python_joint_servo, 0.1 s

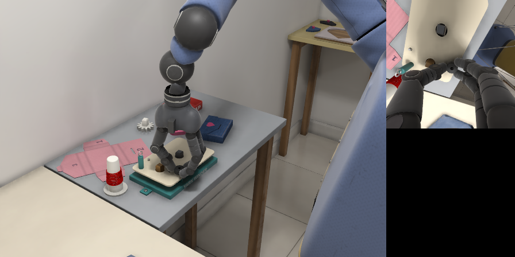R joints 133 4 -113 124 -50 26 11, 502 136 62, 0 0 -100, -95 -32 0, 14, tips 0 -19 176, 15 17 178, -15 18 177. Torso joints 444. Camera -22 822 653, 50 -71 -49, -82 -58 1
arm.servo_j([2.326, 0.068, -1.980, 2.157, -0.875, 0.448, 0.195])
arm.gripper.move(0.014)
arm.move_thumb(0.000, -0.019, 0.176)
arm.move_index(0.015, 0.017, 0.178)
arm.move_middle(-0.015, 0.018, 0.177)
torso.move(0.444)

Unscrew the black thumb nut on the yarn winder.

arm.servo_j([2.357, 0.056, -2.007, 2.160, -0.829, 0.455, -0.219])
arm.gripper.move(0.000)
arm.move_thumb(0.000, -0.005, 0.170)
arm.move_index(0.015, 0.007, 0.174)
arm.move_middle(-0.015, 0.009, 0.174)
